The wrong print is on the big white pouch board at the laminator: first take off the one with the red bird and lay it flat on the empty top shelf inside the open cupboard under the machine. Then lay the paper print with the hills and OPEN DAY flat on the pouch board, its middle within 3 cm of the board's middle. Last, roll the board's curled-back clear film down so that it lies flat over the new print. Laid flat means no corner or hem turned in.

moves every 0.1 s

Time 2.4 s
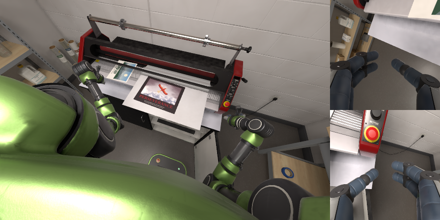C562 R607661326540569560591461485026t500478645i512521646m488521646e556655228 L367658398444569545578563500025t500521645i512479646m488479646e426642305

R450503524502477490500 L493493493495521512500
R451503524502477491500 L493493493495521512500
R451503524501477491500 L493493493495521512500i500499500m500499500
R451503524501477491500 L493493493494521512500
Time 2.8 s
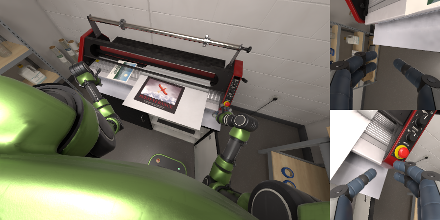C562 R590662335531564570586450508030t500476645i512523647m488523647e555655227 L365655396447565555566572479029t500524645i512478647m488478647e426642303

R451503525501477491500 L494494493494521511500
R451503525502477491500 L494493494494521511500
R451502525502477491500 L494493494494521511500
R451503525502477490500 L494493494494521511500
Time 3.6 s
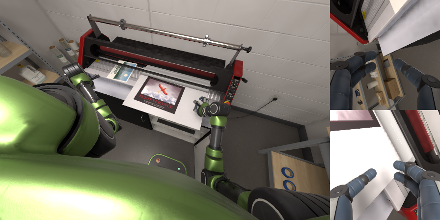C562 R559664353506558582561433543030t500476645i512523647m488523647e556654236 L361652394459561567533579448030t500524645i512477647m488477647e423642302

R454505533502477491500 L501499498500501501500
R455505534502477490500
R455505534502477490500
R455506535502477490500
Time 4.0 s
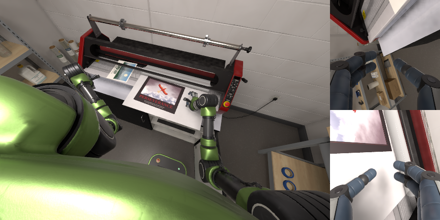C562 R543666365491556582539426555030t500476645i512523647m488523647e555652248 L361652394459561568532579448030t500524645i512477647m488477647e424642302

R455506535502477490500
R455506535502477490500
R455505535502477491500
R455505536502477491500
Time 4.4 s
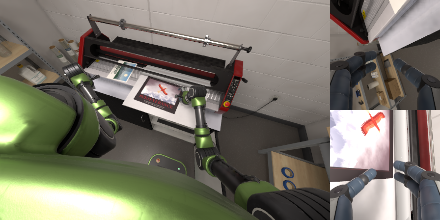C562 R525668379474557578512422561030t500476645i512523647m488523647e551648261 L361652393459561568532579448030t500524645i512477647m488477647e424642302

R456505536502477490500
R456505536503478490500
R456505535503478490500
R455505535502478490500
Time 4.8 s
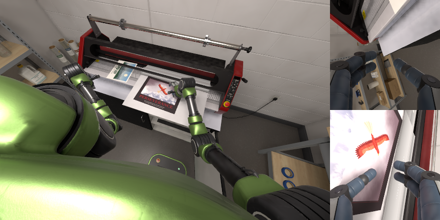C562 R510671391461558571487420558030t500476645i512523647m488523647e546640276 L362652393459561568532579448030t500524645i512477647m488477647e424642301

R455505535502477490500
R455505536502477490500
R456505535502478491500
R465503528502482492500
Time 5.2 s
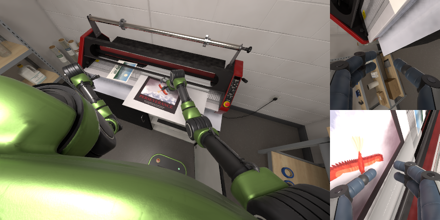C562 R495673403450562561464422550030t500476645i512523647m488523647e538625292 L362652393459561567532579448030t500524645i512477647m488477647e424642301

R479501516
R492499505
hold
hold
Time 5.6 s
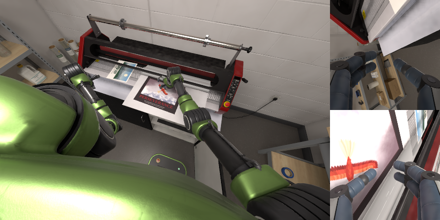C562 R491674406448563558458422547030t500476645i512523647m488523647e535616298 L362652393459561568532579448030t500524645i512477647m488477647e424642301

hold
L500499499
hold
R501498498 L500498499
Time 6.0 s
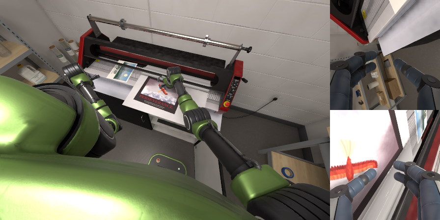C562 R491673406448563558458422547030t500476645i512523647m488523647e535616299 L362652393459561568532579448030t500524645i512477647m488477647e424642301

R501498497 L500497498
hold
hold
hold
hold
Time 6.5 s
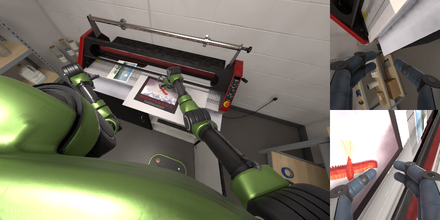C562 R491673406448563558458422547030t500476645i512523647m488523647e535617298 L361652393459561568532579448030t500524645i512477647m488477647e424642301

hold
R501501498
R501503498
R501505498
R501506498
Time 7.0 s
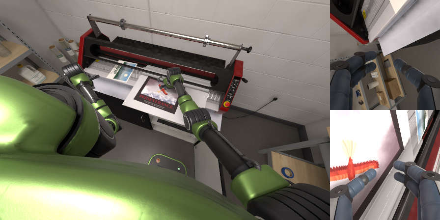C562 R491674406448563558458422547030t500476645i512523647m488523647e535617298 L361652393459561568532579448030t500524645i512477647m488477647e424642301

R501506498
R501506498
R501506498
R501506498
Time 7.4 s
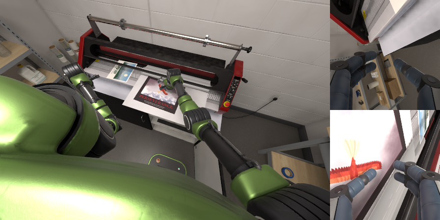C562 R491677406448563558458422547030t500476645i512523647m488523647e535616299 L361652393459561568532579448030t500524645i512477647m488477647e424642301

R501506498
R501506498
R501506498
R501507497
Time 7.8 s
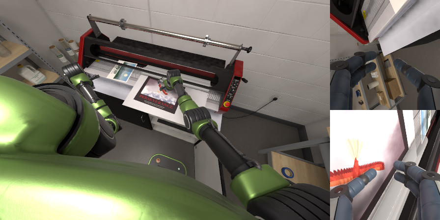C562 R491679406448563558458422547029t500477645i512523647m488523647e535615299 L361652393459561568532579448030t500524645i512477647m488477647e424642301

R501508497
R500497498
Rt500494502
hold
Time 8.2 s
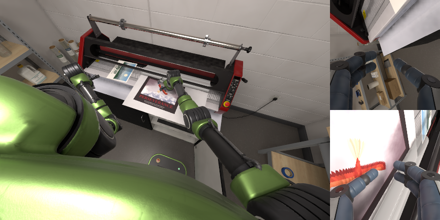C562 R491679406448563558458422547028t500478645i512523647m488523647e535615300 L361652393459561568532579448030t500524645i512477647m488477647e424642302

R501498498t500495502
hold
Rt500496501
R499500493
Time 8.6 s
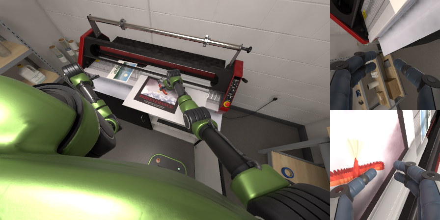C562 R491679406448563558458422547030t500476646i512523647m488523647e535615299 L361652393459561568532579448030t500524645i512477647m488477647e424642301

R496500485
R491500475
R487500466
R484500460
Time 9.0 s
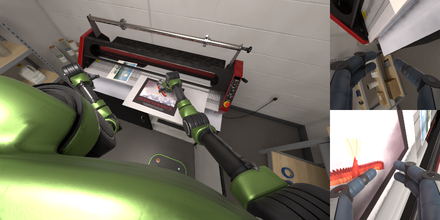C562 R488679400448563558458422547030t500476646i512523647m488523647e535623293 L361652393459561568532579448030t500524645i512477647m488477647e424642301

R483500457500501500500
R482500456
R482500456
R483501459
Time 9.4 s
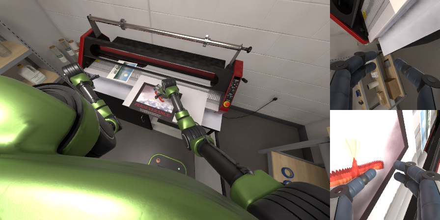C562 R483679387449563558458423548030t500475646i512523647m488523647e534634281 L361652393459561568532579448030t500524645i512477647m488477647e424642302

R486501464
R490500474t500499500
R495499484
hold
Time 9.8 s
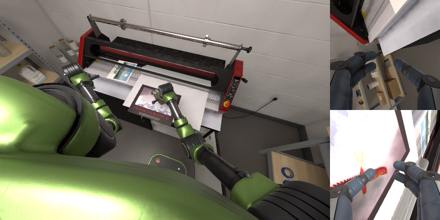C562 R479679378449563559459423548032t500474646i512523647m488523647e534639274 L361652393459561568532579448030t500524645i512477647m488477647e424642302

Rt500500499
R500499499t500501500
hold
hold
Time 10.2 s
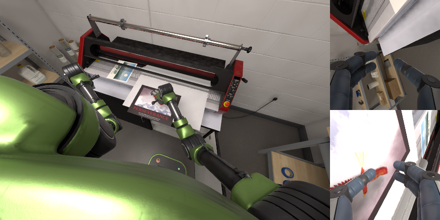C562 R478679377449563558459423548030t500476645i512523647m488523647e534639274 L361652393459561568532579448030t500524645i512477647m488477647e424642302

hold
hold
hold
hold
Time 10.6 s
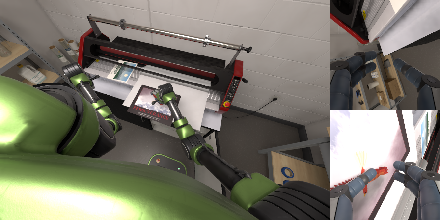C562 R478679377449563558459423548030t500476646i512523647m488523647e534639274 L361652393459561568532579448030t500524645i512477647m488477647e424642302

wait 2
R500500498
R500501496
R498501492
R497501488t500499500
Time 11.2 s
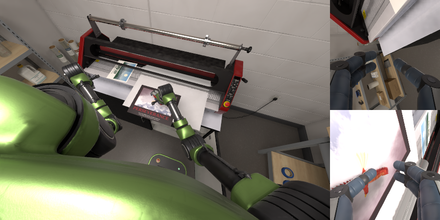C562 R478679376449563558459422548030t500476646i512523647m488523647e534639273 L361652393459561568532579448030t500524645i512477647m488477647e424642302

R496500485
R496500484
R497499488
hold
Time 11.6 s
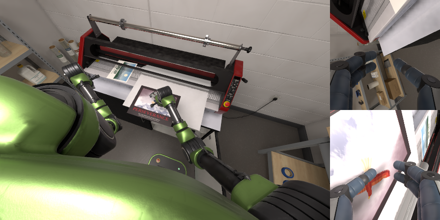C562 R476679372449563558459422548030t500476645i512523647m488523647e534641270 L361652393459561568532579448030t500524645i512477647m488477647e424642302

hold
hold
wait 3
R500495497501501500500
R499491494501503500500t500497500i500502500m500502500
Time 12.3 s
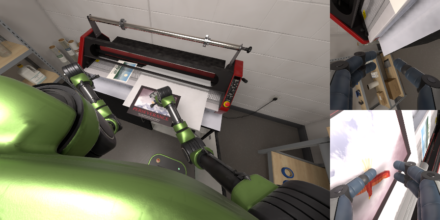C562 R476679372449563559459422548030t500476645i512523647m488523647e534641269 L361652393459561568532579448030t500524645i512477647m488477647e424642302

R497488485503507501500
R495488475504512502500
R493491463506517502500
R491494456507520503500t500501500
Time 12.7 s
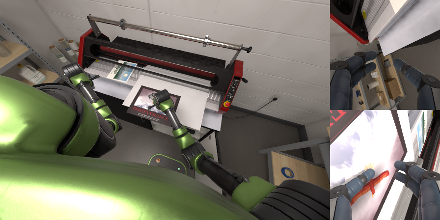C562 R475676365456560566465420549035t500473645i512525647m488525647e535645262 L361652393459561568532579448030t500524645i512477647m488477647e424642301

R491497452508522503500t500501500
R491497451509523503500
R491497452509523503500
R490498452509523503500
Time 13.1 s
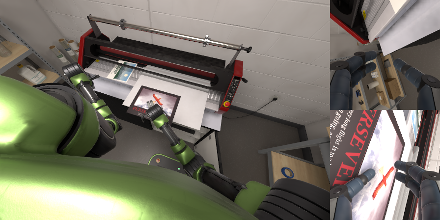C562 R472675350473552581481415548034t500474645i512525647m488525647e537650248 L361652393459561568532579448030t500524645i512477647m488477647e424642302

R490498452509523503500
R490498452509523503500
R490499453509523503500
R490502455509522502500
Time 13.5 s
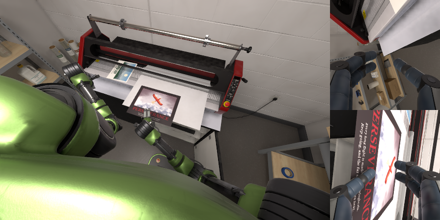C562 R469674335495543590496410543034t500474645i512525647m488525647e538652239 L361652394459561568532579448030t500524645i512477647m488477647e424642302

R491511461510521501500
R493523469511519500500
R494535477513517500500
R495541483514514499500
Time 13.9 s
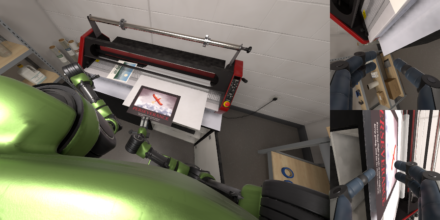C562 R467680324516531594505405531034t500474645i512525647m488525647e535652237 L362652394459561568532579448030t500524645i512477647m488477647e424642302

R497531489510509499500
R499517494
R500505497502501500500
hold
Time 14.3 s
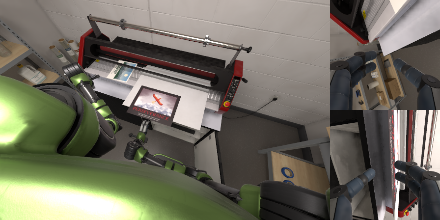C562 R466688322524522594506403522034t500474645i512525647m488525647e532651236 L362652394459561568532579448030t500524645i512477647m488477647e424642302

hold
hold
R502498506
R504497514501500500500
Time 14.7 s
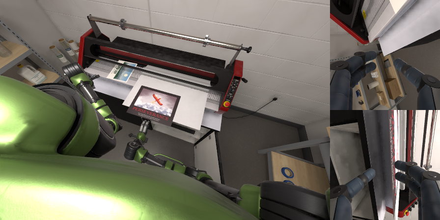C562 R466688322524522595506402521034t500474645i512525647m488525647e532651237 L362652394459561568532579448030t500524645i512477647m488477647e424642302

R507496523502501500500
R509496529503500499500
R510495532503500499500
R509495531503500499500
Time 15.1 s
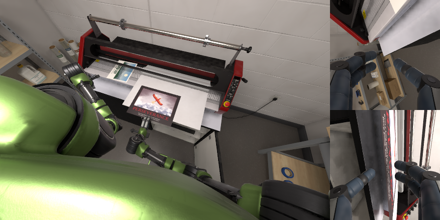C562 R468687331524519595505402519034t500474645i512525647m488525647e531651239 L362652394459561568532579448030t500524645i512477647m488477647e424642302

R507496522
R504497511502500500500
hold
Rt500504500i500496500m500496500
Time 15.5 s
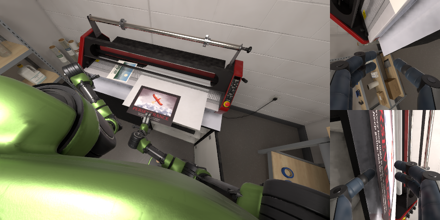C562 R470686337524517595505402517034t500474645i512525647m488525647e530650241 L362652393459561568532579448030t500524645i512477647m488477647e424642302

Rt500505500i500495500m500495500
Rt500505500i500495500m500495500
Rt500505500i500495500m500495500
Rt500505500i500495500m500495500
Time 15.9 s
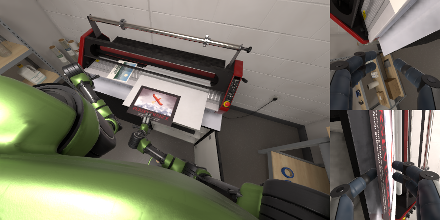C562 R470686337524517595505401517023t500479645i512520647m488520647e530650241 L362652394459561568532579448030t500524645i512477647m488477647e424642302

Rt500505500i500495500m500495500
Rt500505500i500495500m500495500
Rt500505500i500495500m500495500
Rt500505500i500495500m500495500
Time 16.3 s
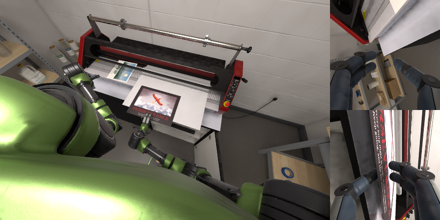C562 R470686337524517595505401517012t500485645i512514647m488514647e530650241 L362652394459561568532579448030t500524645i512477647m488477647e424642302

Rt500505500i500495500m500495500
Rt500505500i500495500m500495500
Rt500505500i500494500m500494500
Rt500505500i500494500m500494500
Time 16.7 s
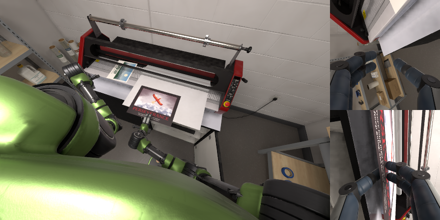C562 R470686337524517595505401517001t500491646i512509647m488509647e530650241 L362652394459561568532579448030t500524645i512477647m488477647e424642302

Rt500505500i500494500m500494500
Rt500506499i500493499m500493499
Rt500503499i500495499m500495499
Rt500507497i500494497m500494497
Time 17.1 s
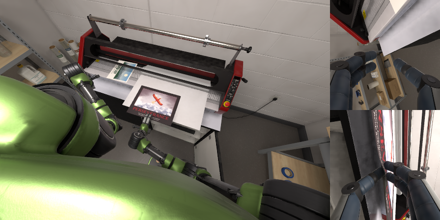C562 R470686337524517595505401517000t500492647i512506648m488507648e530650241 L362652394459561568532579448030t500524645i512477647m488477647e424642302

Rt500510495i500491496m500491496
hold
Rt500510496
hold
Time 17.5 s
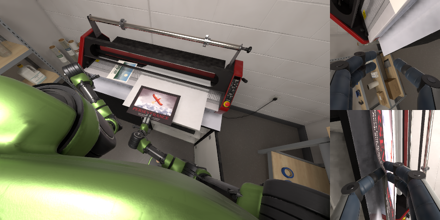C562 R470686337524517595505401517000t500492646i512505648m488506648e530650241 L362652394459561568532579448030t500524645i512477647m488477647e424642302

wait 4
R499493496
R497487491499500500500
R492482479498500501500
R486481466496500501500
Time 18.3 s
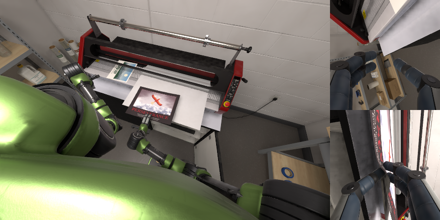C562 R469683335524518595505402518000t500493646i512505648m488506648e530650240 L362652394459561568532579448030t500524645i512477647m488477647e424642302

R481482455494500501500
R479484450493500502500i500493497
R477486447493500502500
R477487445493501502500
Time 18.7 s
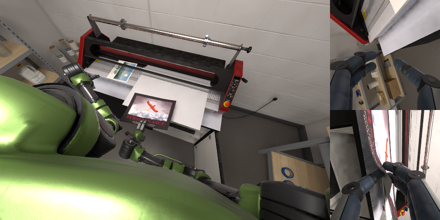C562 R463678322524525594506403524000t500493646i512505647m488506648e529651237 L362652394459561568532579448030t500524645i512477647m488477647e424642302

R476487444492501502500
R476487443492501502500
R476488443492500502500
R476488443492500502500
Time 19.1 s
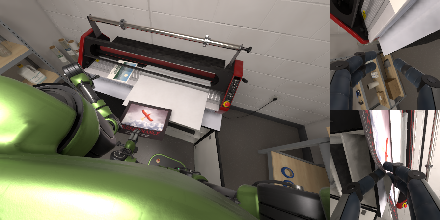C562 R454674301523534591509406533000t500493646i512505647m488506648e525650234 L362652394459561568532579448030t500524645i512477647m488477647e424642302

R476488444492500502500
R477488448493501502500
R484492463495501501500
hold
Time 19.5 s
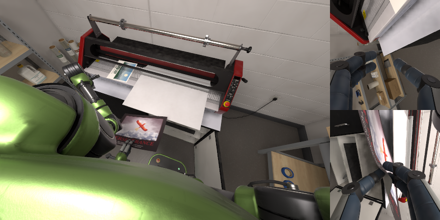C562 R447671286522542588511409540000t500493646i512505647m488506648e519648231 L362652394459561568532579448030t500524645i512477647m488477647e424642302

R498499493
hold
hold
hold
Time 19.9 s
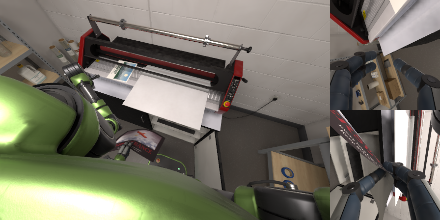C562 R445670283523543587511410542000t500493646i512505647m488506648e519647230 L362652394459561568532579448030t500524645i512477647m488477647e424642302

hold
hold
hold
hold
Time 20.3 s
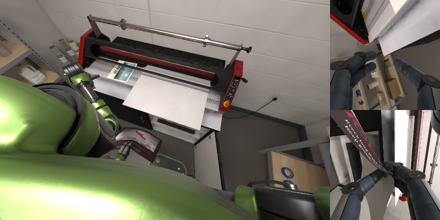C562 R445670283523543587511410542000t500493646i512505647m488506648e519647231 L362652394459561568532579448030t500524645i512477647m488477647e424642302

hold
hold
hold
hold
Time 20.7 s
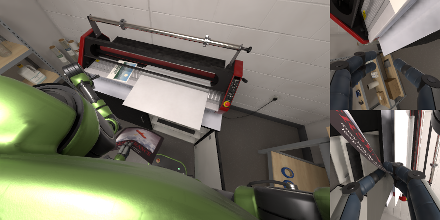C562 R445670283523543587511410542000t500493646i512505647m488506648e519647230 L362652394459561568532579448030t500524645i512477647m488477647e424642302

hold
hold
hold
hold
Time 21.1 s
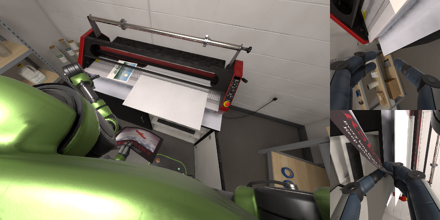C562 R445670283523543587511410542000t500493646i512505647m488506648e519647230 L362652394459561568532579448030t500524645i512477647m488477647e424642302

hold
hold
hold
hold
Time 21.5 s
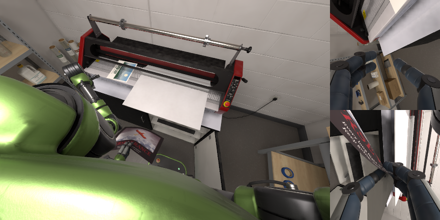C562 R445670283523543587511410542000t500493646i512505647m488506648e519647230 L362652394459561568532579448030t500524645i512477647m488477647e424642302

hold
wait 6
R501502498 L501502499
R501507499e500507500 L501506499e499507500
R501513499e499514500 L501512498e499514500
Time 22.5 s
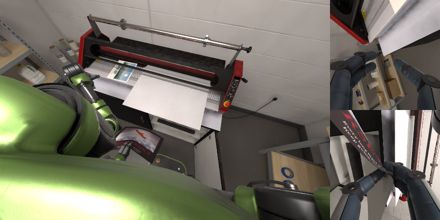C562 R445671283523543587511410542000t500493646i512505647m488506648e519648230 L362652394459561568532579448030t500524645i512477647m488477647e424643302

R501519499e499521500 L501518498e499521501
R501524499e499524500 L500523499e499524500
R501529499e500526500 L500528499e500526499
R501532499e500527500 L501532499e501527498
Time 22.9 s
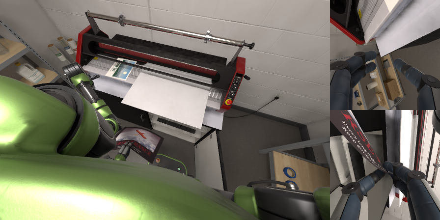C562 R445671283523543587511410542000t500493646i512505647m488506648e519647230 L362652394459561568532579448030t500524645i512477647m488477647e424642302

R501530498e500527500 L501530498e501528499
R500528498e499527500 L501527498e500527500
R500526498e499527500 L501525499e499527501
R500526499e499527500 L501526499e499527501
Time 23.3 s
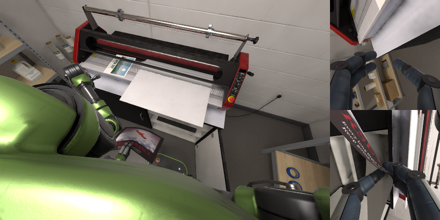C562 R445672283523543587511410542000t500493646i512505647m488506648e519648230 L362653394459561568532579448030t500524645i512477647m488477647e424643302

R501527499e499527500 L501527499e499527500
R501526499e499527500 L500526499e499527500
R501527499e499527500 L500526498e499527500
R501527499e499527500 L500526498e499527500
